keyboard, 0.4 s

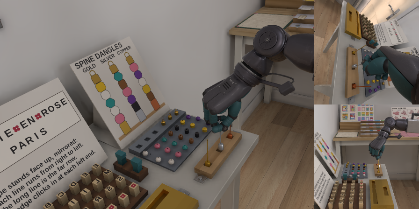R 105 430 579, -8 98 17, -95 -2 -32, 0, tips 34 70 94, 19 44 114, 6 31 96, -8 27 80, -18 28 68. Base. Camera 1300, -5 51 86, 99 11 0

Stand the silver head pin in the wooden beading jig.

> f1 i2 j1
